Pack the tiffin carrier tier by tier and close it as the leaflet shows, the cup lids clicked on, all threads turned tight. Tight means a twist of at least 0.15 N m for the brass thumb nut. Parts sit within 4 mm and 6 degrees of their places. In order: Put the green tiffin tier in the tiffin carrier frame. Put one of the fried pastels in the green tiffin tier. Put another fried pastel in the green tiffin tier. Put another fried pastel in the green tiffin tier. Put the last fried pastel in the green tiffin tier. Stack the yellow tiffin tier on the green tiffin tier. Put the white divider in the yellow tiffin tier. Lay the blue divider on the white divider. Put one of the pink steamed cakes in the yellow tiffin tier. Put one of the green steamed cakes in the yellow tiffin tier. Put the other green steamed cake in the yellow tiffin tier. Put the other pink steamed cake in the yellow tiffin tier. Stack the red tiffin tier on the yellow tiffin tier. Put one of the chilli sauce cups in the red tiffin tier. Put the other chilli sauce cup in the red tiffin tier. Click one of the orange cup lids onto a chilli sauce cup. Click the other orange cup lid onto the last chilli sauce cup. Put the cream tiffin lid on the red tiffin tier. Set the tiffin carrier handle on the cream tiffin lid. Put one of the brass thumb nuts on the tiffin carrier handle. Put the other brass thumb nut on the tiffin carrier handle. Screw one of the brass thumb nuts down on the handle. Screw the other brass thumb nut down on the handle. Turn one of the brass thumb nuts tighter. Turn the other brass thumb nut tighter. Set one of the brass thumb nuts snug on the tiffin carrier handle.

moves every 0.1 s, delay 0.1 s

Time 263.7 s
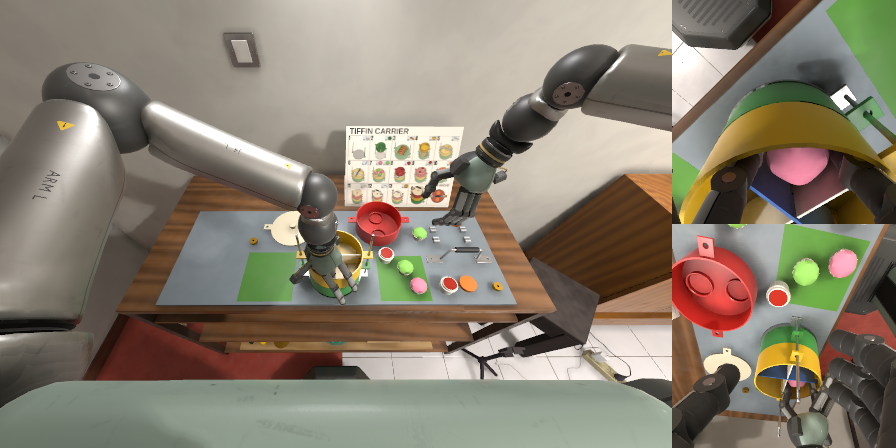C552 R559603344462593497525507403069t500456645i523542647m500542646r477543647e625524281 L490645320501600506429496571045t500545645i523408637m500482657r477408637e427534318 E500552

Lt500500499
Lt500499500
Lt500498501
L499498499t500498501
L499497498
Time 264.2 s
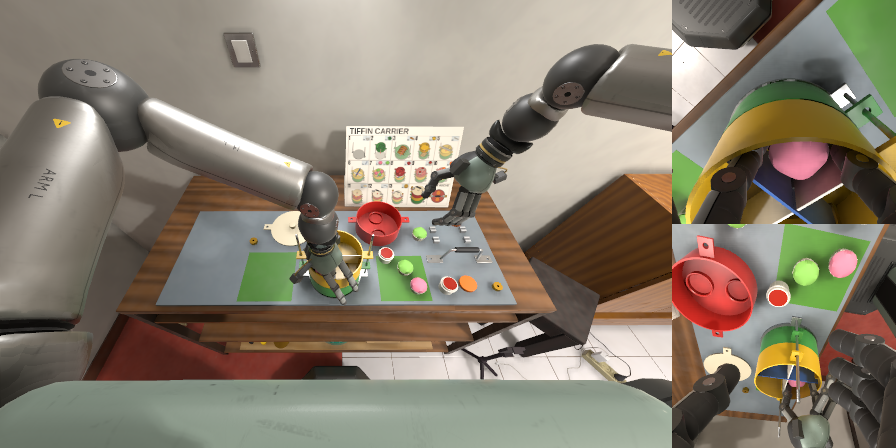C552 R559603344462593497525507403069t500456645i523542647m500542646r477543647e625524281 L490644319501600506429496571046t500546645i523408637m500482657r477408637e427534318 E500552

L500496498
L500495498
L500491498
L499486498
